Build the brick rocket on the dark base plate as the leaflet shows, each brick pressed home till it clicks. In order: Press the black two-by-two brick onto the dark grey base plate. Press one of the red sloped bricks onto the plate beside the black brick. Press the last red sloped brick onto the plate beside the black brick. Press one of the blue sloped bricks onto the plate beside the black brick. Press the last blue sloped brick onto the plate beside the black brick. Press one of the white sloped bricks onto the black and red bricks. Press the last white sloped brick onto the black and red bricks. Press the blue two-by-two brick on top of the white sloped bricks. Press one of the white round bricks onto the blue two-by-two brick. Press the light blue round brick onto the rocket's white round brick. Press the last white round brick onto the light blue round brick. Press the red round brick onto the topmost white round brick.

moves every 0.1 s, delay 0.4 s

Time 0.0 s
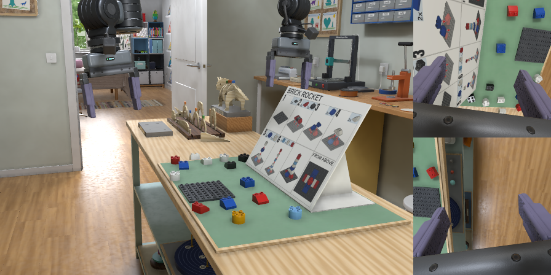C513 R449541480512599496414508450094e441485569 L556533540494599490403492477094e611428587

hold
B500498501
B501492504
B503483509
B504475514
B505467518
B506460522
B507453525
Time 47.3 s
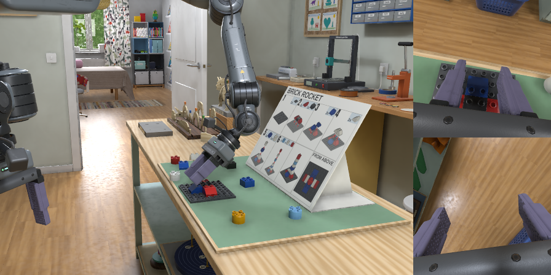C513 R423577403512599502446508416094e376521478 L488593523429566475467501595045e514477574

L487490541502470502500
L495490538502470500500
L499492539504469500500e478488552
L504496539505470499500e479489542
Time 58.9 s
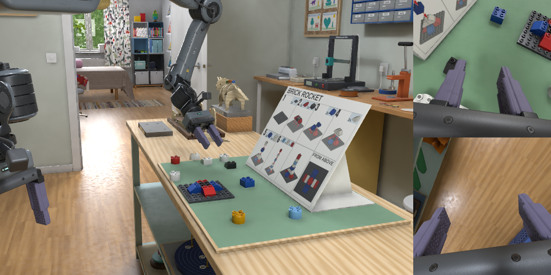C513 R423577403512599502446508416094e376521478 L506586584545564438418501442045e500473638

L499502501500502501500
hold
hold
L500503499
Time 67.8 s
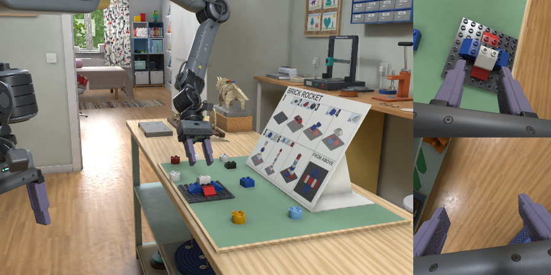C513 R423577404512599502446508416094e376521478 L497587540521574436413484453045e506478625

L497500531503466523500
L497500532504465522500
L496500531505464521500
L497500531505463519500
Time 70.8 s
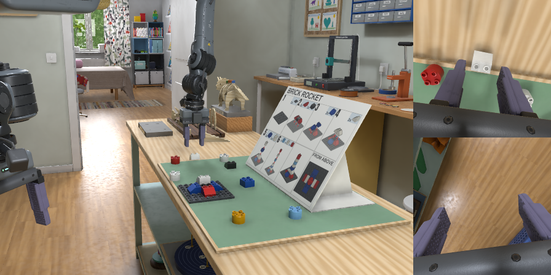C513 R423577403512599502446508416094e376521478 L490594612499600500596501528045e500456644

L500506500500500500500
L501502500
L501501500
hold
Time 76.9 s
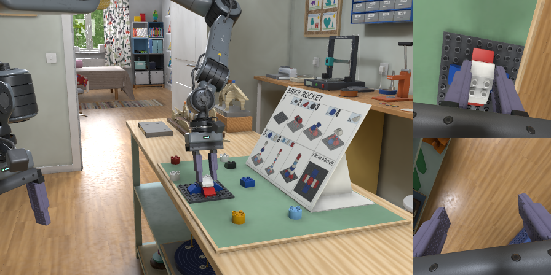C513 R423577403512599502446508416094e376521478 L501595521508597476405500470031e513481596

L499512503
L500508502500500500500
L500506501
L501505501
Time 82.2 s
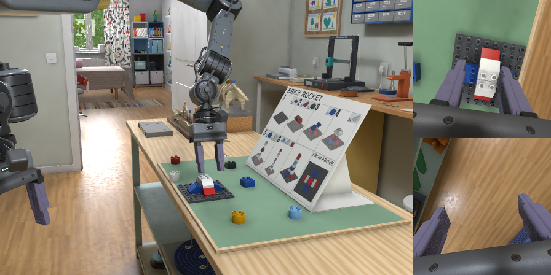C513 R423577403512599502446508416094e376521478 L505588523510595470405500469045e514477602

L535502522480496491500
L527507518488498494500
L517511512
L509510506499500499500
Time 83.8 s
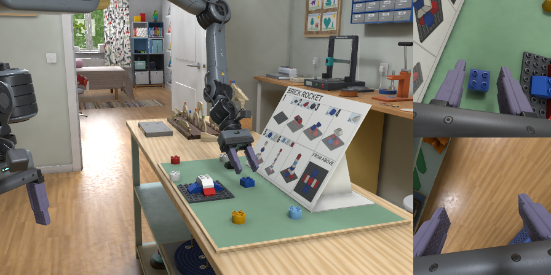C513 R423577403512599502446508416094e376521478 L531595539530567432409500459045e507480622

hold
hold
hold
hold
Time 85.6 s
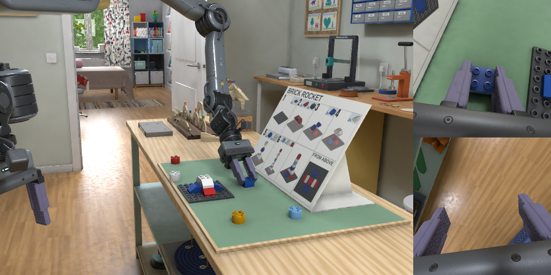C513 R423577403512599502446508416094e376521478 L531602538531567433409500459031e506486616

L499480499
L494470497500501500500
L481466491500503500500
L465469484500505500500
L454477478499506500500
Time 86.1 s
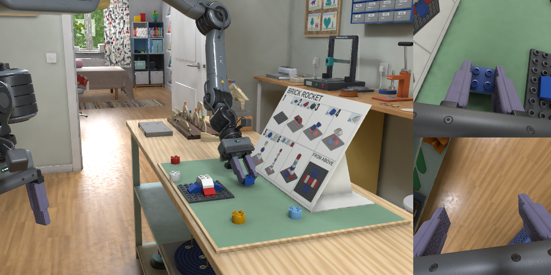C513 R423577403512599502446508416094e376521478 L531599538531567433409500459031e506485617

L451487476499506500500
L454495478500505500500
L461502482500503501500e500512487
L476509489
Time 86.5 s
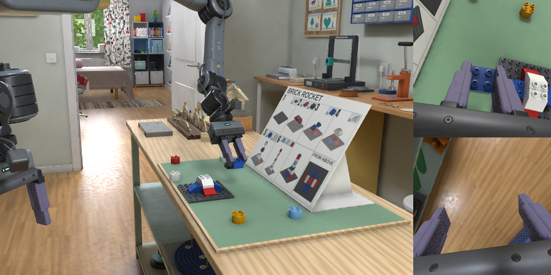C513 R423577403512599502446508416094e376521478 L520585533528567431407501463031e508476623

L489514494500501500500
L496513498
L499507500
hold
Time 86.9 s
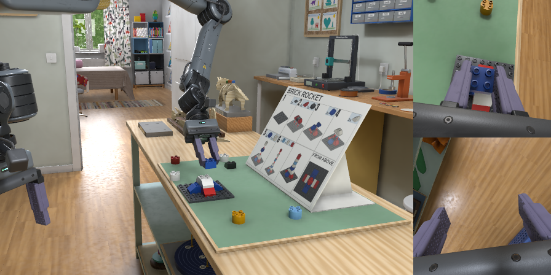C513 R423577403512599502446508416094e376521478 L501584524523567429405500469031e507480620

L501501501
hold
hold
hold
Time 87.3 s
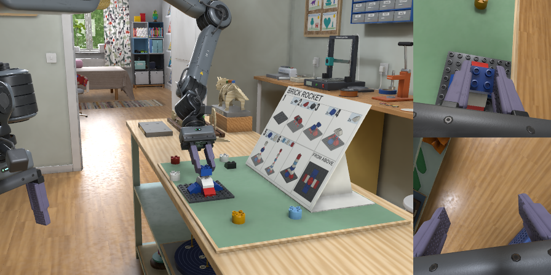C513 R423577403512599502446508416094e376521478 L500588523522567429405500470031e507484617

L500501500
L500502500
L499502500
L499502500
L500503500
L500503500
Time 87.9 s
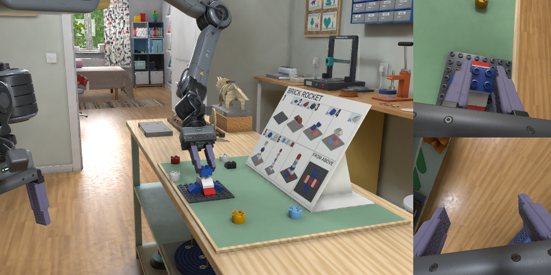C513 R423577403512599502446508416094e376521478 L500588524523567429405500470031e507484617

L500504500
L499507501501500500500
L498510503502500500500
L497512504503500501500
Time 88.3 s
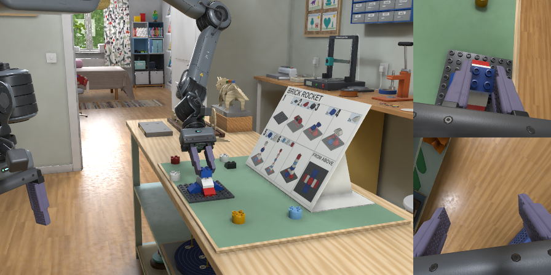C513 R423577403512599502446508416094e376521478 L500589524523567429405500470031e506485617

L497512505
L497511505
L498508503502500501500
L499504502501500500500
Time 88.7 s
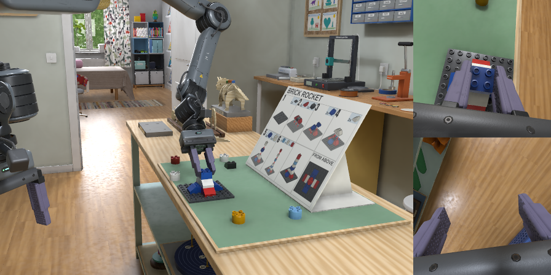C513 R424577403512599502446508416094e376521478 L500590523523567429405500470031e506485616

L499502501
L500501500
L500501500500500500500
hold
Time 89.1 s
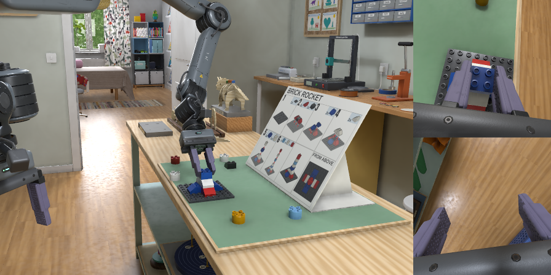C513 R424577403512599502446508416094e376521478 L500590523523567429405500469031e506486616

hold
L500500500500500500513
hold
hold
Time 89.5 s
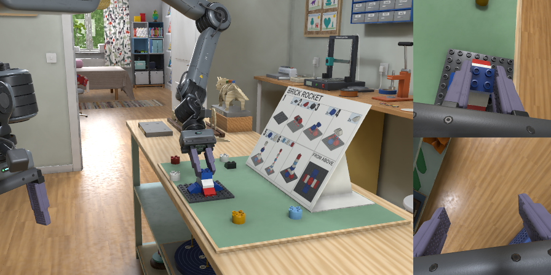C513 R423577403512599502446508416094e376521478 L500590523523567429405500469031e506486616

L500500500
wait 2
L500496500
L499490502500501500500
L493483510501504500500
L484480520501509500500
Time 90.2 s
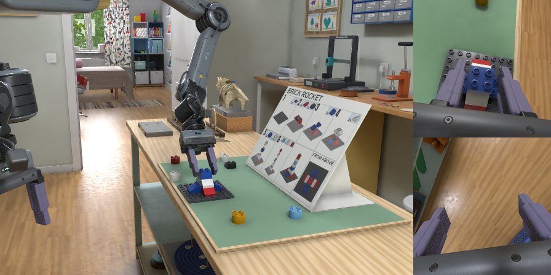C513 R423577403512599502446508416094e376521478 L500590524523567429405500469044e506486616

L473487534501519500500
L465498544501528501500
L463505547501531501500
L464510545501530500500
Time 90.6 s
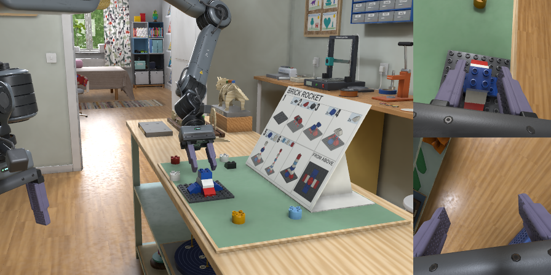C513 R423577403512599502446508416094e376521478 L499586525521567429404500472044e507482619

L472514535501520500500e500496503
L481515523
L491512510500502500500
L496508503
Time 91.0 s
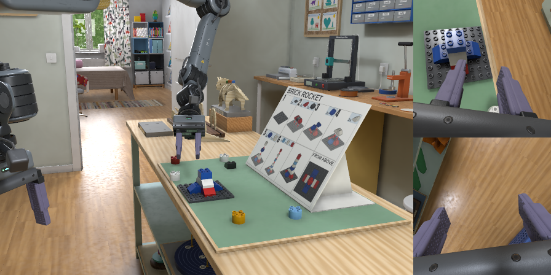C513 R423577403512599502446508416094e376521478 L485584543495569428400500508044e506472630

L501504499
hold
hold
hold
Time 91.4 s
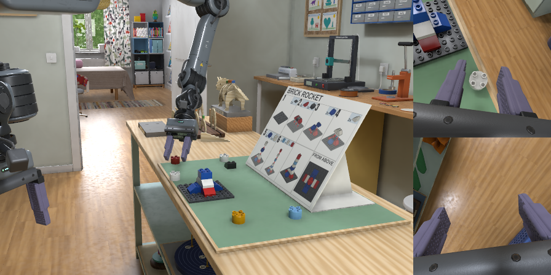C513 R423577403512599502446508416094e376521478 L476589554482569430403500525044e506473630

L500503500
L500507499
L499513497
L499519496
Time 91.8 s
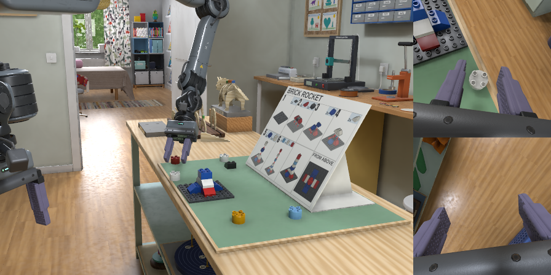C513 R423577403512599502446508416094e376521478 L476590554482569430403500526044e506473630

L499520496
L499518497
L500512498
L500506499
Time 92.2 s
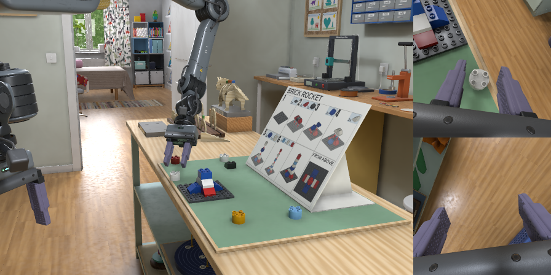C513 R423577403512599502446508416094e376521478 L476595553482569430403500526044e505476628

L500502500
hold
hold
L500500500500500500460
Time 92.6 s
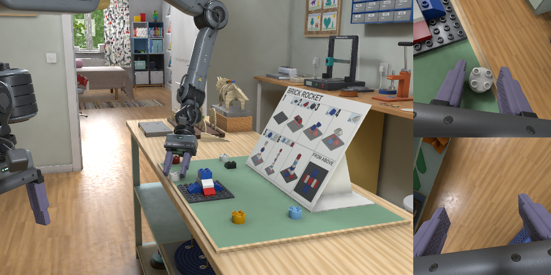C513 R423577403512599502446508416094e376521478 L476601551482569430403500526044e504482624

L500500500500500500460
L500500500500500500460
hold
hold
L500500500500500500469
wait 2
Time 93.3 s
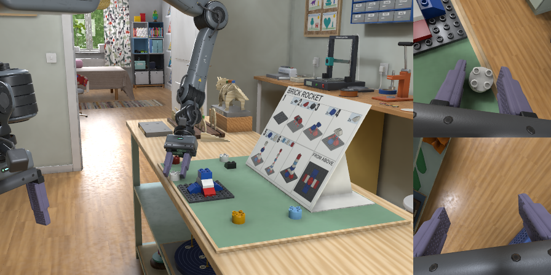C513 R423577403512599502446508416094e376521478 L476602552482569430403500526043e504483624

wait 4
L500496500
L500490500
L501478499500498500500
L504466496500494500500
L514460484500485500500
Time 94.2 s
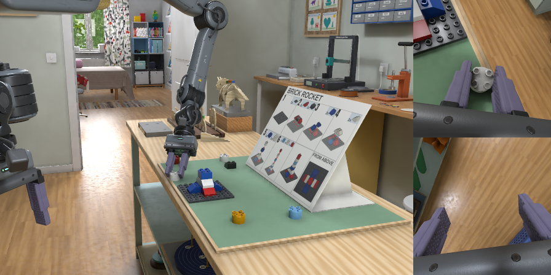C513 R423577403512599502446508416094e376521478 L476602552482569430403500526031e504483624

L525461472500477500500
L533470461500473500500e504496496
L538481456499472500500e506507485
L536490457499478500500e506513480
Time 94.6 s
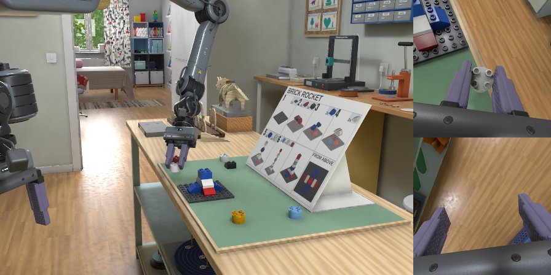C513 R423577403512599502446508416094e376521478 L476592551485570430402500521031e505476628

L531498463500485500500e506512479
L522507476500492500500
L511513488
L503513497
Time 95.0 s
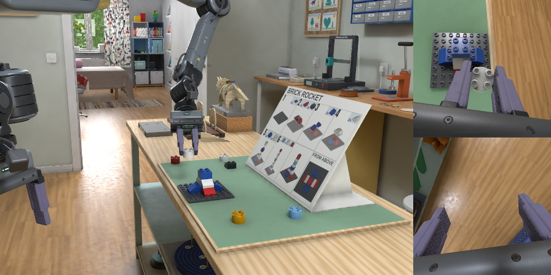C513 R423577403512599502446508416094e376521478 L490579535512570429401500483031e507474628

L500508500
hold
L500501500
hold
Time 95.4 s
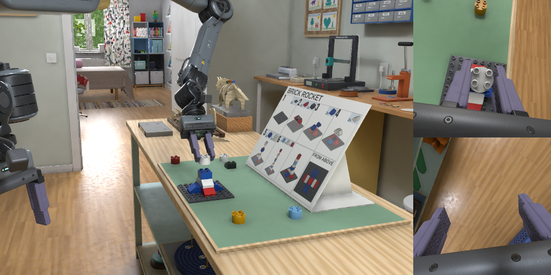C513 R423577403512599502446508416094e376521478 L500581524522569431405500469031e508479620

hold
hold
L500501500
hold
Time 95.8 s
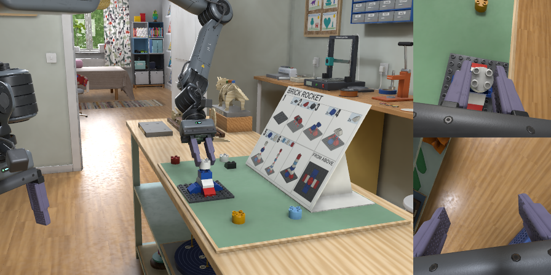C513 R423577403512599502446508416094e376521478 L500583524522569431405500469031e508480619

L500502500
L500503500
L500503500
L500503500
L500504501501499500500
L500507502
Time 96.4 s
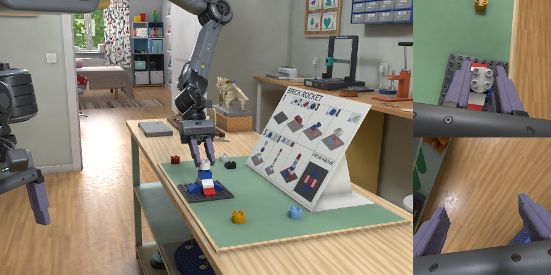C513 R423577403512599502446508416094e376521478 L500584524522569431405500469031e508480619

L499511504502500500500
L498513505503500500500
L497512505
L498511505
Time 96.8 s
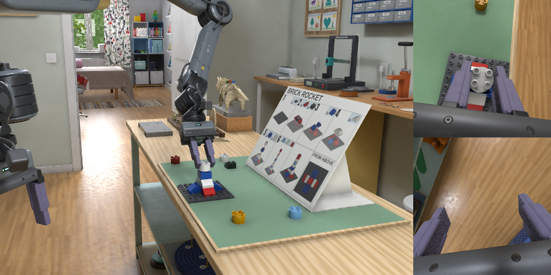C513 R423577403512599502446508416094e376521478 L500585524522569431405500469031e508481618

L498508504502500501500
L499504502501500501500
L500502501
L500501501501500500500
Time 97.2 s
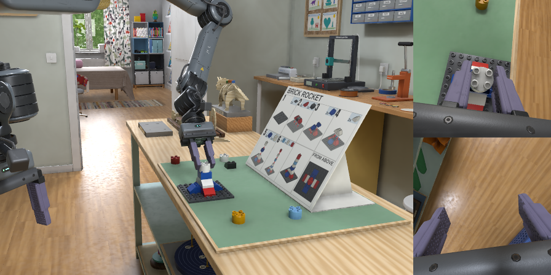C513 R424577403512599502446508416094e376521478 L500586523523569432405501469031e507482618

hold
hold
L500501501500500500514
hold
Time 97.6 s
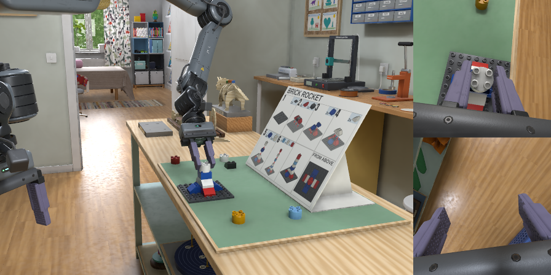C513 R423577403512599502446508416094e376521478 L500586523522569431405500469031e507482618

L500501500501500500500
hold
hold
hold
hold
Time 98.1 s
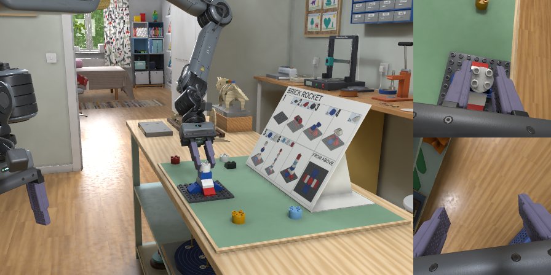C513 R423577403512599502446508416094e376521478 L500586524523569431405500469031e507482618

hold
L500497500
L500493500
L500485500
L503479497499500499500
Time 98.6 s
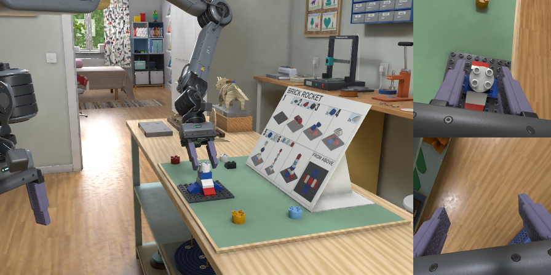C513 R423577403512599502446508416094e376521478 L500586524523570432405500469045e507482618

L516487480497501496500
L531498462495501492500e505510475
L539503452495500491500
L542502452495498491500
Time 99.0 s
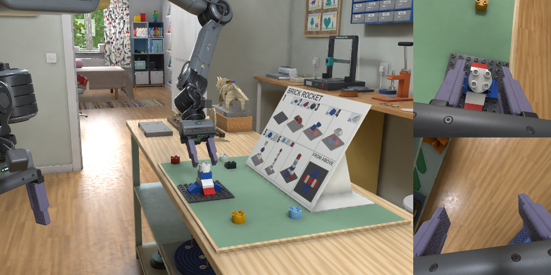C513 R423577403512599502446508416094e376521478 L500582524523570432405500469045e508480620

L545502456495495493500
L548501459496493495500
L552501463496490498500
L554504469497487501500
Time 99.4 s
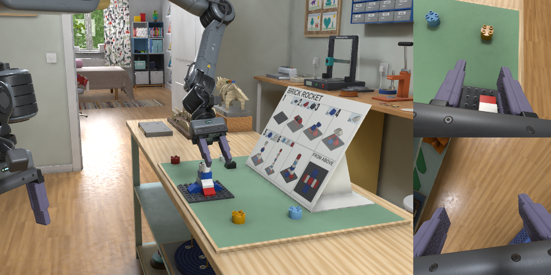C513 R423577403512599502446508416094e376521478 L511580509528563428405508469045e510482612

L551512478499485505500
L546518487500485508500
L533520495500487508500
L519518500501491507500
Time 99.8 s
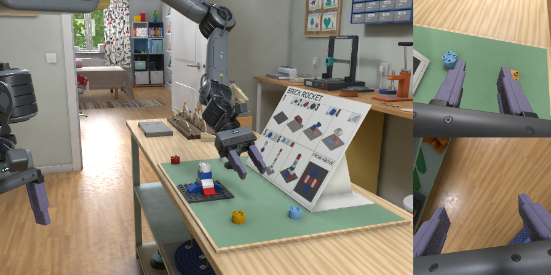C513 R423577403512599502446508416094e376521478 L532580491540555427410512459045e509489597

L508513502501495505500
L504506502
L502502501500499501500
hold
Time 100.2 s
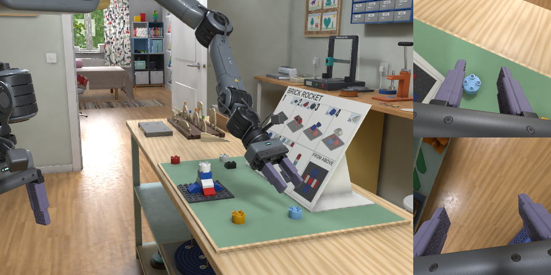C513 R423577403512599502446508416094e376521478 L552587484549559436419503441045e505495584

hold
hold
L500503499
L500508499
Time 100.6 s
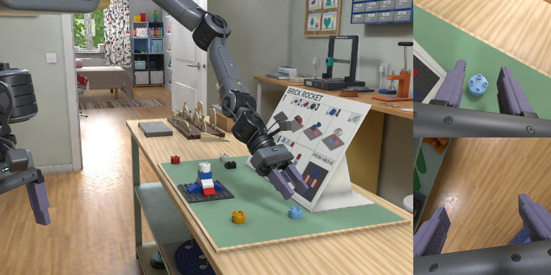C513 R423577403512599502446508416094e376521478 L555590484549561439422500437045e504496581

L501514498
L502519497
L502519496
L502517497
L502512499
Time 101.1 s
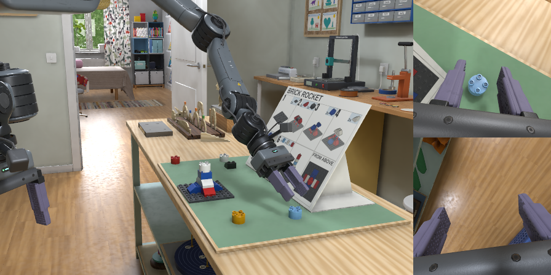C513 R423577403512599502446508416094e376521478 L555592484549562439422500437045e503497580

L501507499
hold
hold
hold
